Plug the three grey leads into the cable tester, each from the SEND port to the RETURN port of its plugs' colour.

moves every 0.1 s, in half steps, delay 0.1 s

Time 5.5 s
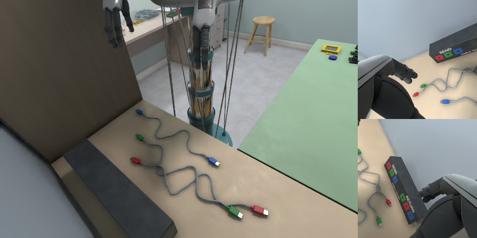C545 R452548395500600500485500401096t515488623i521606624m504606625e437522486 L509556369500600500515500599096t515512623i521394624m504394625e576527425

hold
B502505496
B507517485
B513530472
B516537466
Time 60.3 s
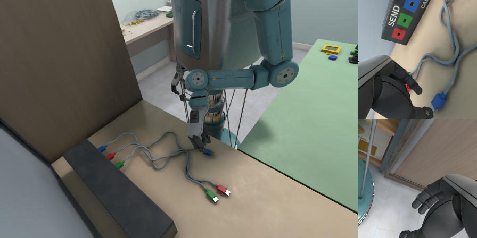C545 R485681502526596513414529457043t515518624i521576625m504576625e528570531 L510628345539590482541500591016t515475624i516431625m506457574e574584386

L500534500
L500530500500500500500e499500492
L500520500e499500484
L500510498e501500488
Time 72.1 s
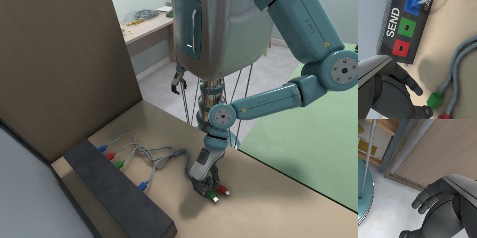C545 R485681502526596513414529457043t515518624i521576625m504576625e528569531 L509631306527590466579500561013t515473625i516434626m506456574e585566349

L500522500
L500510500
hold
hold
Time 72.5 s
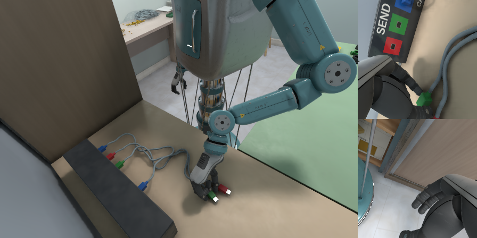C545 R485681502526596513414529457043t515518624i521576625m504576625e528569531 L509636306527590466579500561012t515473625i516434626m506456574e584568350

L500500500498500500500t500495500i500505500
hold
Lt500495500i500505500
Lt500495500i501506500
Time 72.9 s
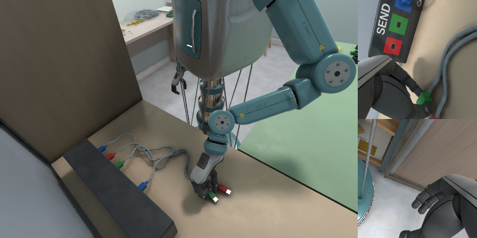C545 R485681502526596513414529457043t515518624i521576625m504576625e528569531 L509636306527590465579500561007t515469625i516438626m506456574e584569351

L498494500500504498500t500493498i501507498
L498486500504510498500t502478492i504522491m500500498
L496478500508518499500t504465482i506534481m500500497e512462461
L492474501512524499500t505461479i507537477m500500497e511450447
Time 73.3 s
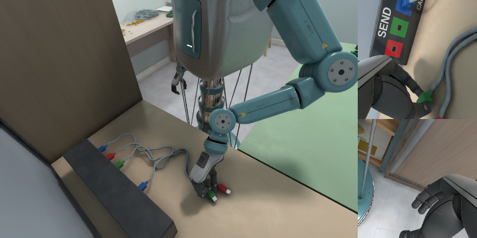C545 R485681502526596513414529457043t515518624i521576625m504576625e528569531 L509634306526590465582498557003t515466624i517441626m506456573e585567349

L486474503514528495500t506461479i507539476m500500497
L482478502517530494500i507538477m500500497
L478482502519530492500m500500497
L474484502519528490500m500500497
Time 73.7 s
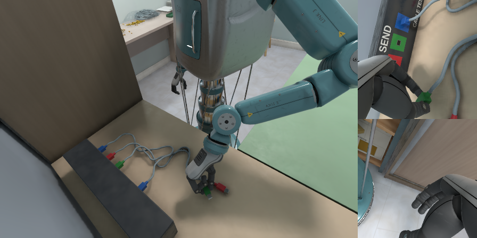C545 R485681502526596513414529457043t515518624i521576625m504576625e528570531 L506629307522593470592490537002t514466624i516441625m507456569e585556337

L472486501517528490500
L470488503515528489500m500500497
L468490503513530491500
L464492503511530493500m500500497
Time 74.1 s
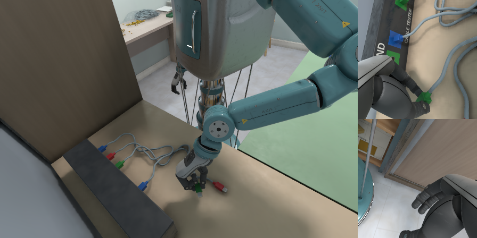C545 R485681502526596513414529457043t515518624i521576625m504576625e528570531 L499626308524594476597479515002t514466624i516441625m507456566e578548327

L459494504506532497500
L459496504504534498500
L461498504500534504500
L462498502495534510500
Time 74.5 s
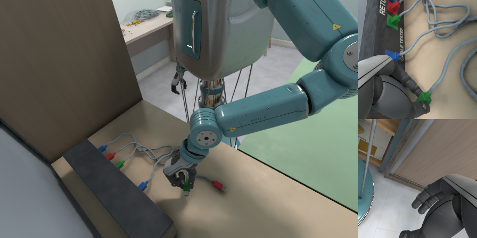C545 R485681502526596513414529457043t515518624i521576625m504576625e528570531 L491625309521595475597476491002t514466624i516441625m507456564e571548324

L464500503495536514500
L466502501495536516500
L470502497494534518500
L472502495496532520500
